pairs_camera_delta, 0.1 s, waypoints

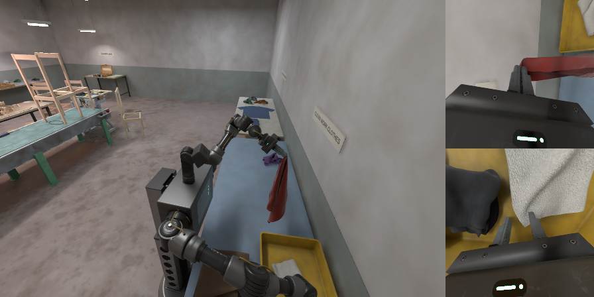R 361 818 878, 8 84 53, 95 -23 21, 37. L 341 34 1030, 74 64 -21, -37 65 66, 2. Base. Camera 1180, 2 -86 -50

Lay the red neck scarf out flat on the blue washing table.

R: position x=-2 y=-3 z=-2 rotation rx=+0.4 ry=+0.0 rz=-0.3 grip=+3 | L: position x=+0 y=+0 z=+0 rotation rx=+0.3 ry=-0.6 rz=+0.2 grip=-1 | base forward=+0 left=+0 turn_left=+0.0
